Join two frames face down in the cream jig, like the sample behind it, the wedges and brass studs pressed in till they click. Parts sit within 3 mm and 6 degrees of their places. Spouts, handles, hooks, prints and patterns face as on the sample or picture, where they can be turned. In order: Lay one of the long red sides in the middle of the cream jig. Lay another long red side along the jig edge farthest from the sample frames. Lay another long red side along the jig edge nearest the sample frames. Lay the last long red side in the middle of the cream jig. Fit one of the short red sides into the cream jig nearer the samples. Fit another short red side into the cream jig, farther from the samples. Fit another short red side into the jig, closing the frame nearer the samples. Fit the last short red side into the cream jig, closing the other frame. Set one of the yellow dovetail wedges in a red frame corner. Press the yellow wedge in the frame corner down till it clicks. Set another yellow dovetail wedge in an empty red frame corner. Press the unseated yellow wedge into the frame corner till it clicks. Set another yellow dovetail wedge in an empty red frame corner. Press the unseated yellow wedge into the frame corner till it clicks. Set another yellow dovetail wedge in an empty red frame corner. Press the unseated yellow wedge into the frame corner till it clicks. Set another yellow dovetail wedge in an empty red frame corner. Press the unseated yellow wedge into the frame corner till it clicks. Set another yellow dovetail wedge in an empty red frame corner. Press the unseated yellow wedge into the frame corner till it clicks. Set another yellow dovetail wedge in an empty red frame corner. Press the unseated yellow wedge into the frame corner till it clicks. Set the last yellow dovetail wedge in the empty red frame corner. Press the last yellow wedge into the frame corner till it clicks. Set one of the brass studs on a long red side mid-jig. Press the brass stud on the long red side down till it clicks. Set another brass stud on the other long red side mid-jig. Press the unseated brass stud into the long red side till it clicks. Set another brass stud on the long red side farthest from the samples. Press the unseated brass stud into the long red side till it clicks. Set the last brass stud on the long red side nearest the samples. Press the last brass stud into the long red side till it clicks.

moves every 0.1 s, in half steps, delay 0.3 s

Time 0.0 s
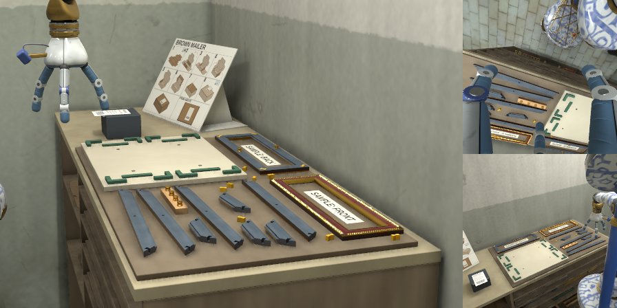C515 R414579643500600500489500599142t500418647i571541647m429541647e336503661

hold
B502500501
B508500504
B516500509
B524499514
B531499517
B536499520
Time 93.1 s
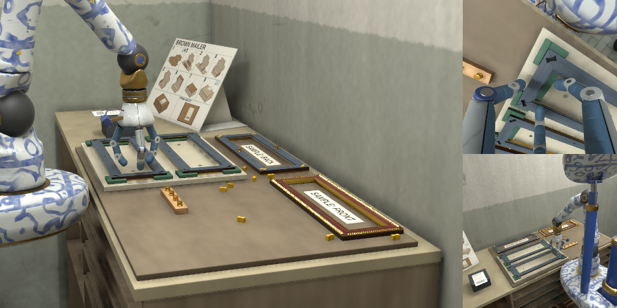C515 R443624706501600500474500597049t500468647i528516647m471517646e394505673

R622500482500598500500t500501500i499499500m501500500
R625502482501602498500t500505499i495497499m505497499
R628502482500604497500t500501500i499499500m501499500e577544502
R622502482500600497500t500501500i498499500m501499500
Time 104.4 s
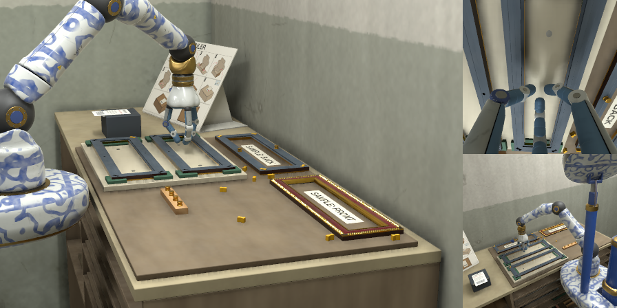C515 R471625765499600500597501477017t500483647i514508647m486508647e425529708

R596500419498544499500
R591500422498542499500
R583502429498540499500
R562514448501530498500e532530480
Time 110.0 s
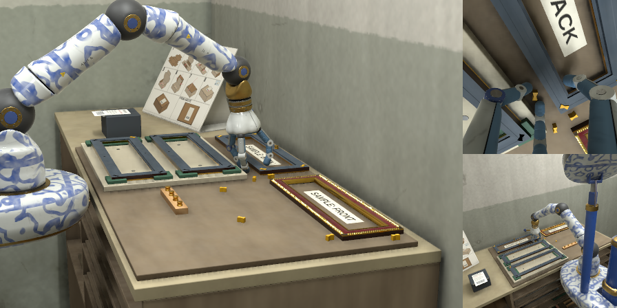C515 R509635737512599504574494433047t500479647i544525646m480512647e438537698

Rm503497500
Rm503497500
Rm503497500
Rm503497500
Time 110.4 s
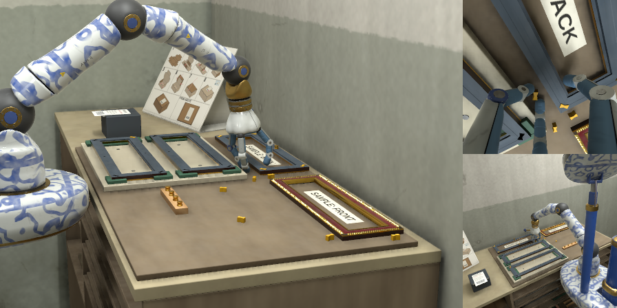C515 R509635737512599504574494433043t500481647i544525646m483510648e438537698

Rm503498500
Rm504498500
Rt500501499
Rm504498500
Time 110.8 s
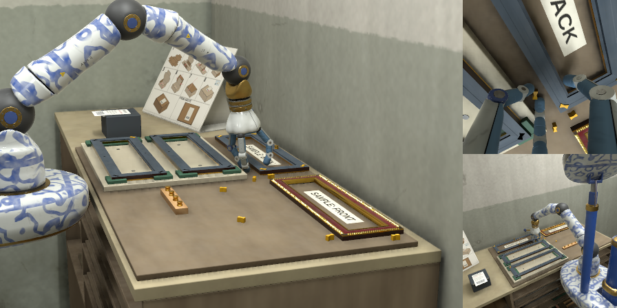C515 R509635737512599504574494433042t500481647i544525646m485509649e438537698

Rt500502499m505497499
R502496501m504497499
R502484501t500503500
R500468500
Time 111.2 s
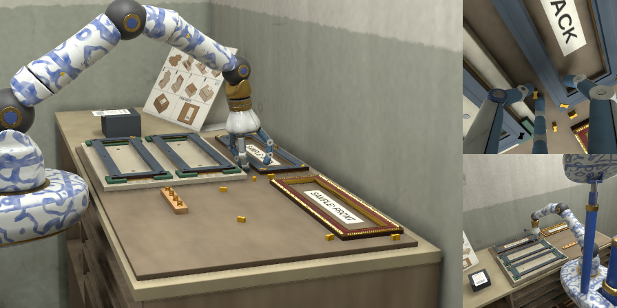C515 R509635737512599504574494433041t500480646i544525646m486508650e438537698

R496454499500498500500m504497499
R486458501499484502500
R471468504497466503500
R451482506497442503500t500502499m504497499
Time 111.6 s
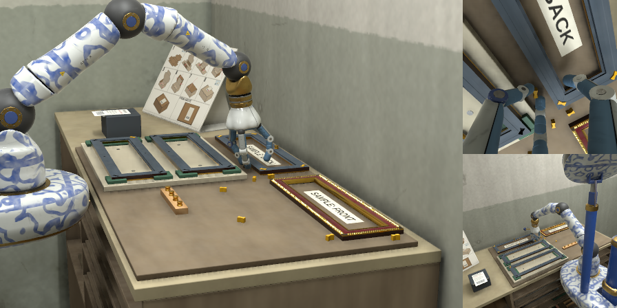C515 R509630737512599504574494433041t500481647i544525646m487509650e436535697

R432492506497420503500
R422498505497408503500
R418500507499402502500
R420502509502404501500e484476460
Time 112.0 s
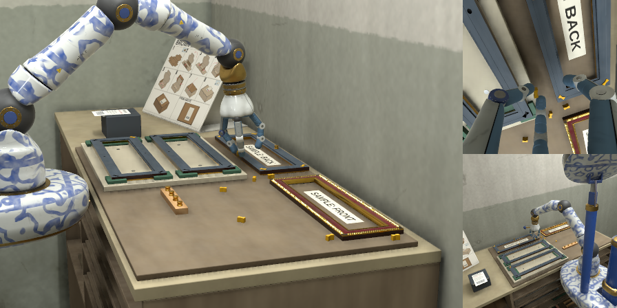C515 R501625738509599506592494461040t500481647i544525646m488509650e432528693

R421502507503408503500e489482460
R439508504504428501500
R459518505503452500500
R479524503502474501500
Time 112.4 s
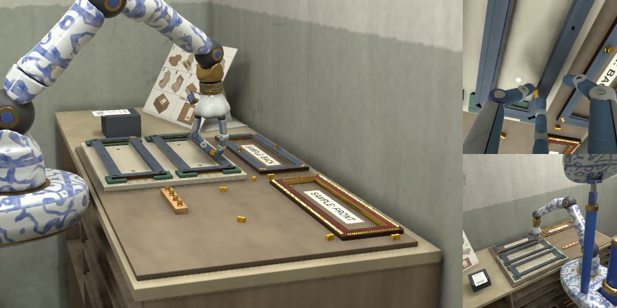C515 R484624740503599510595494531040t500481647i544525646m489509650e428522685

R492524501
R499518502
R500514500500500500500
R500508500
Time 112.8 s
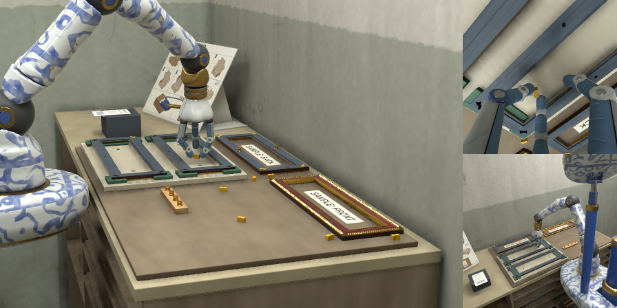C515 R476628741499599512580494560040t500481647i544525646m489509650e429523683

hold
R500502500t500500499
Rt500501499m503497499
Rm503497499
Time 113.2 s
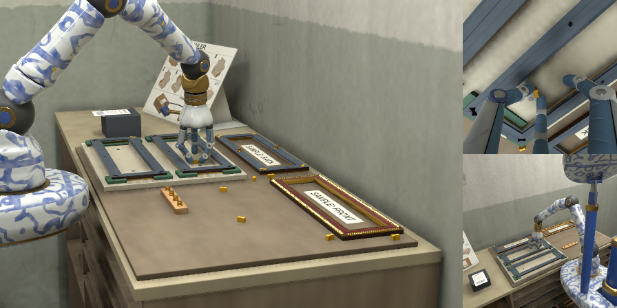C515 R476631741499599512580493560040t500481647i544525646m489509650e429523684

Rt500503498m503497499
Rt500504498m503497499
Rt500505498m503497499
R500500500t500499500i496498500m505493496
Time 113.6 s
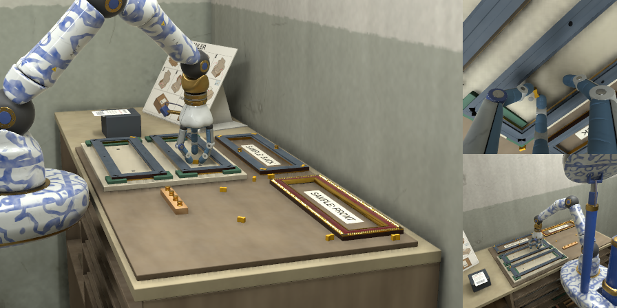C515 R476631741499599512580493560040t500480647i544525646m491509650e429523684

Ri491495500
Ri489494501m504493497
R500498500t500501500i490494500
Rt500501500i490494500
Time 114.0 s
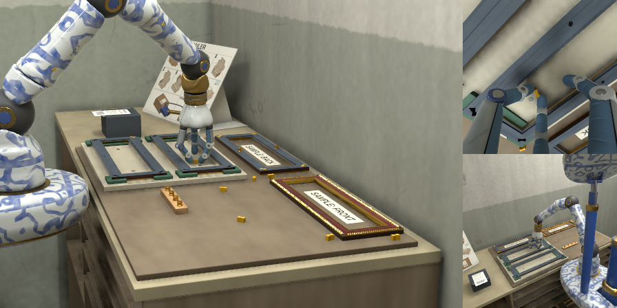C515 R476631741499599512580494560038t500479646i542524646m493508649e429524684

Ri489494500
Ri489494500
Rt500505498i498499499m505494497
R500500500500498500500t500509496i497498497m509492493
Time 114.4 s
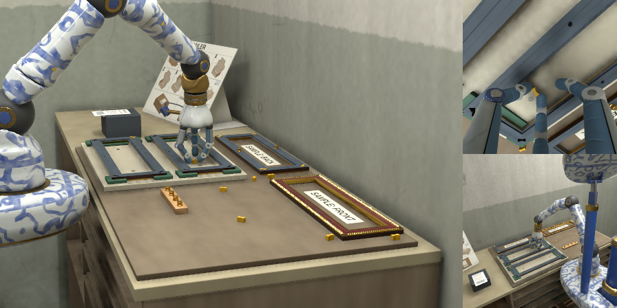C515 R476631741499599512580494560028t500476647i529517647m495506648e429523684

R501500498497496500500t500508497i499500498m507493495
R501500498496490499500t500506498i501500499m501494498
R501500498494484498500t500504499i503502501m496494501
R501500496491478498500i504502501
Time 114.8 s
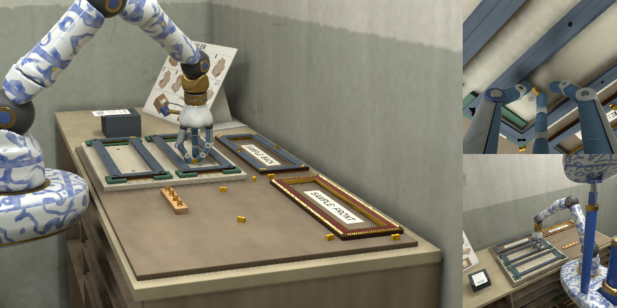C515 R476631741499599512579494561020t500477647i522513645m500505645e430524684

R501502496490474497500t500504499i504502501
R503502497490474497500t500503499m498495500
R503502497491476498500
R503502497493482499500i502501500m499496499
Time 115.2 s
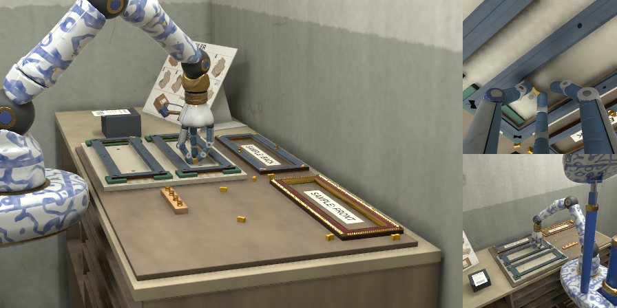C515 R476631740499600506570496571022t500477647i525514645m498505647e430524686

R501502498496492499500
R498500499498498499500
hold
R500500500
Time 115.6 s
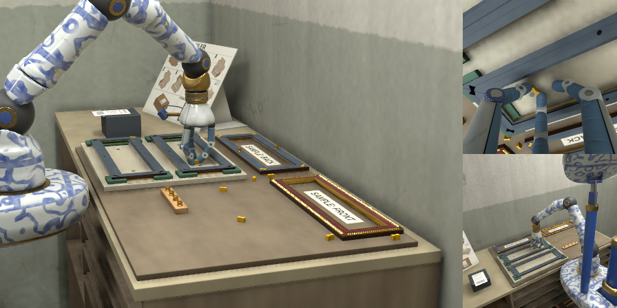C515 R477631739500600500558500581025t500476647i528516646m497505647e431526687

Rt500501499i496498501m496502500
Rt500502499
Rt500502498m496502500
Ri496498500m496502500
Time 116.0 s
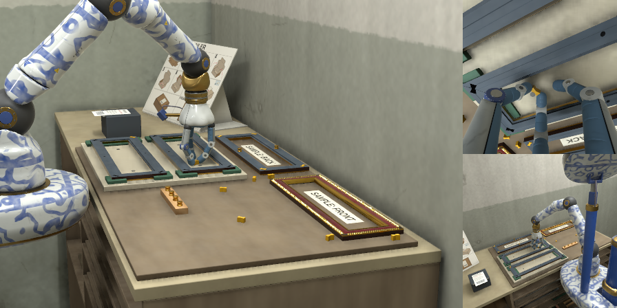C515 R476631739500600500558500581025t500477647i528516646m497505647e431525687

Rt500502499i495497500m496501500
Rt500501501m496501500
Rt500500501m496502500
Rt500499501m496502500
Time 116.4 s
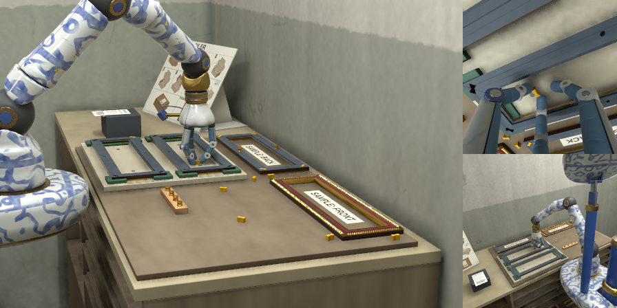C515 R476631739500600500558500581025t500478645i523514647m491509647e431525687

Rm496503500
Rm495501500
Rt500499500m495501500
Rm496500500
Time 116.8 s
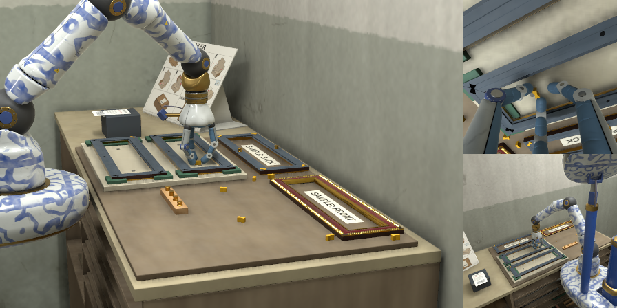C515 R476631739500600500558500581025t500478646i520512647m487511647e431525687

hold
R501500498500494500500
R504500495500482500500m499500500
R507500495500472500500
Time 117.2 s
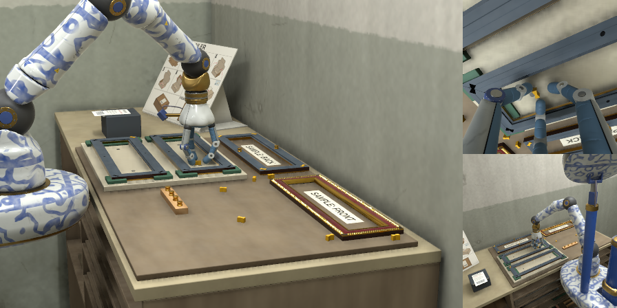C515 R476631739500600500558500581029t500477647i520512647m482512647e431525687

R507500495500464500500
R505500497500462500500
R504500498499466502500
R501500498499472502500
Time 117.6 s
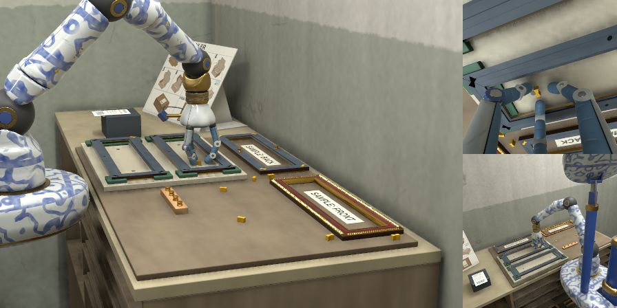C515 R477631739500600500545500589030t500477646i520512647m481512647e432526685

hold
hold
hold
Rt500501500i498499500m502498500
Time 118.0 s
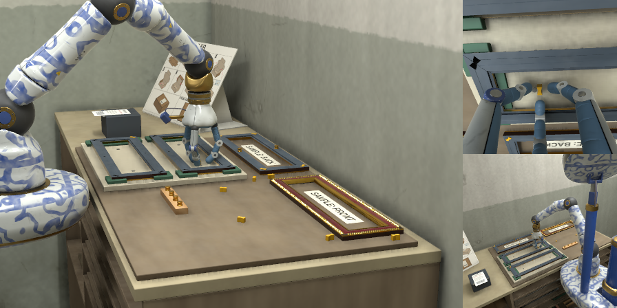C515 R478632738499600500523500597030t500477646i520512647m481512647e433527684

Rt500505500i496497500m505497500
Ri496497500
Rt500505500i495497500m505497499
Rt500505500i495498500m505497499
Rt500505500i495498500m505497500
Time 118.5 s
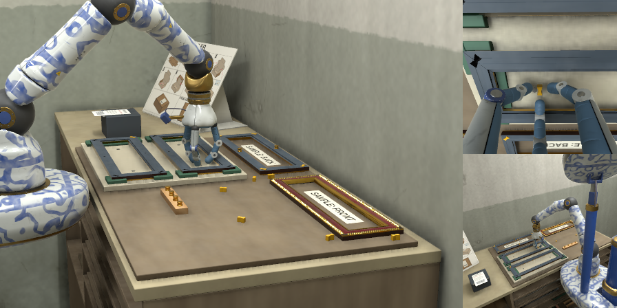C515 R478632738499600500523500597024t500480647i518510647m483510647e433527684

Rt500505500i495497500m504498500
Rt500505500i495497500m504497500
Rt500505500i495497500m505497500
Rt500505500i495497500
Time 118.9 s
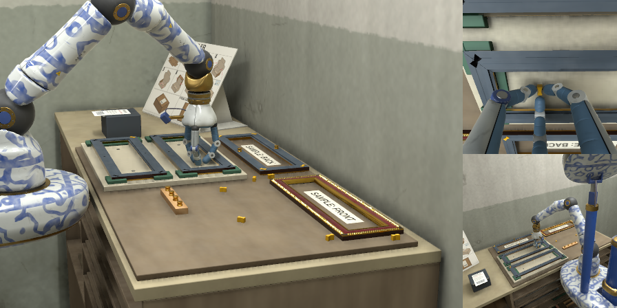C515 R478632738499600500523500597011t500486647i512507647m489507647e433527684

Rt500501499i498498498m502499499
Rt500504497i494496495m505497496
Rt500507496i490494494m509495494
hold
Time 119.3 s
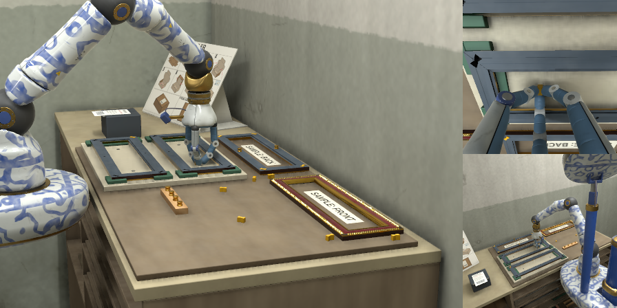C515 R478631738499600500523500597004t500490647i509506648m492505648e433527684

Ri491495495
hold
hold
R500490500
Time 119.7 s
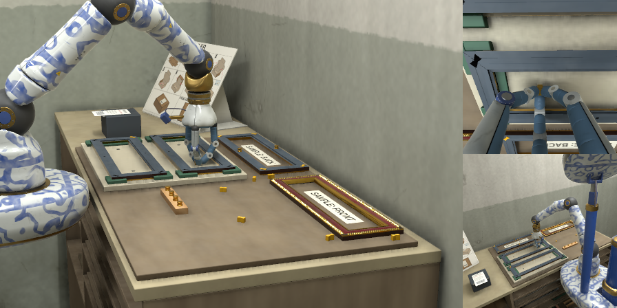C515 R478632738499600500523500597002t500490646i508505647m493504646e433527684

R500482500
R500476500
R495474503500498500500
R476480516500492500500e490490497
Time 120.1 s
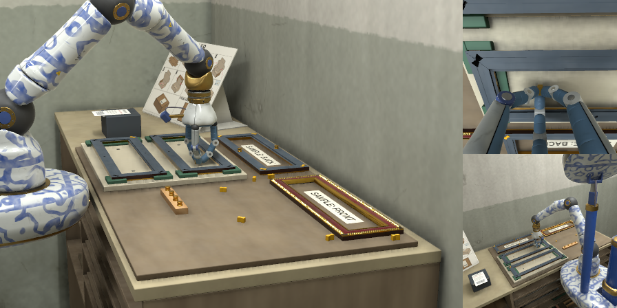C515 R478630738499600500523500597002t500490646i508505647m493504646e433527684

R455488532500486500500
R429494553500480500500
R407498571500474500500
R396500577500470500500
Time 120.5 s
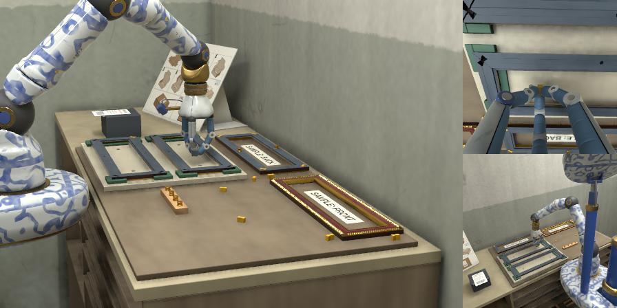C515 R473625742500600500517500598002t500490646i508505647m493504646e430524684

R395500576502468501500i492494495
R395500576502468501500
R393500578502470501500
R394500580500470500500
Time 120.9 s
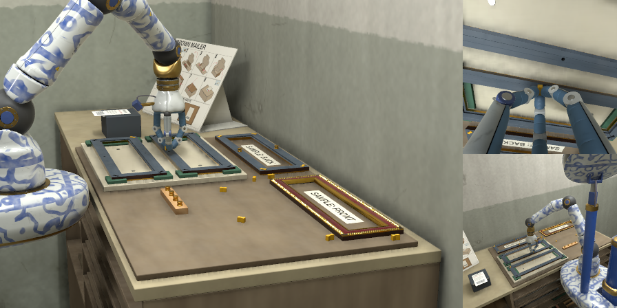C515 R451625758500600500496500600002t500490646i508505647m493504646e425522693

R395500579500468500500
R395498579502468501500e488520555
R395498576502470501500e487524559
R399500574502472501500
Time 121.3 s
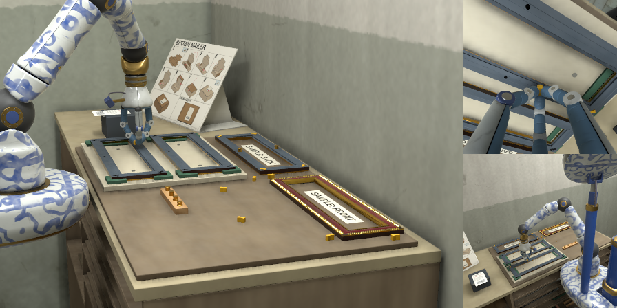C515 R428625775500600500472500596002t500490646i508505647m493504646e420523704

R405500569502474501500
R429500550502480501500
R456502531503486500500
R481504513
